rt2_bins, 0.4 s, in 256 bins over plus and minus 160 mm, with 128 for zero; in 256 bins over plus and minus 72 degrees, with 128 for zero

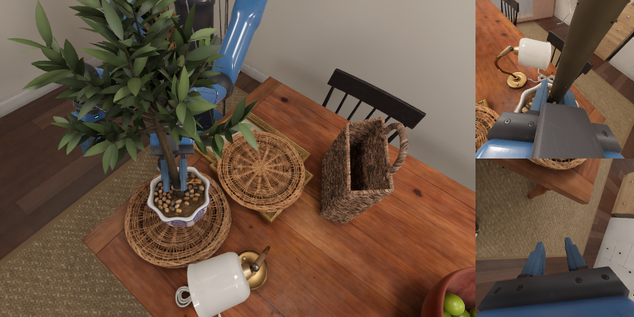R 489 -351 133, 48 -15 -87, 82 -27 50, 40. L 727 -66 290, 87 -1 -50, -1 -100 0, 28. Camera 986 5 812, -52 14 -84, 12 99 9

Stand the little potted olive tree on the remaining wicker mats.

0 128 128 128 128 128 128 147 128 108 103 128 128 125 255
